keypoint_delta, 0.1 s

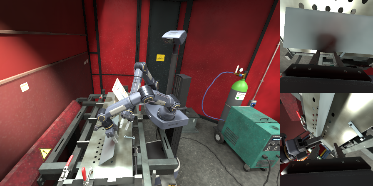R -95 646 775, -26 67 -69, 67 64 37, 48. L -137 682 694, 37 93 3, -8 0 100, 42. Base. Camera 836, 2 41 91, 100 -5 0

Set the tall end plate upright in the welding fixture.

R509506509471484510474490492 L500498500500501478497501522 B500500500
